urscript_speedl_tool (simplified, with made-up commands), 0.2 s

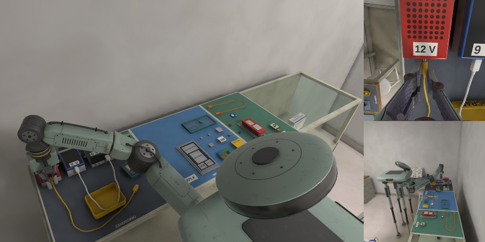R -430 780 619, 0 100 0, 81 0 59, 9. Base. Camera 833, 4 61 80, 100 -7 0

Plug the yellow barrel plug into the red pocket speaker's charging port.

speedl(in_tool([0.032, 0.001, 0.003, -0.01, 0.02, 0.00]), a=5)
rq_move(255)
set_base([-0.002, 0.000, 0.00])
